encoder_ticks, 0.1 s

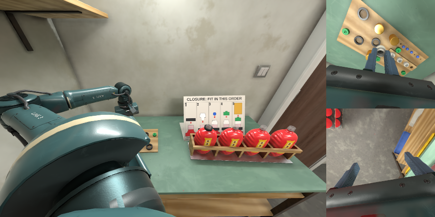R joints -23 124 35 115 -58 84 -140, 377 -299 343, 0 0 -100, 0 100 0, 110. L joints 87 123 -93 114 -91 85 -109, 187 569 181, 0 0 -100, -99 16 0, 19. Torso joints 436. Base. Head 56 32. Camera 79 74 586, 47 70 -54, 83 -56 0
1786,3463,2447,3355,1383,2998,458,110,3042,3450,988,3341,1012,3011,813,19,436,0,0,2048,2685,2417

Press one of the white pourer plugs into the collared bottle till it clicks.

1783,3462,2444,3357,1379,2994,459,110,3051,3375,1006,3375,1016,3035,922,13,439,0,0,2048,2684,2417
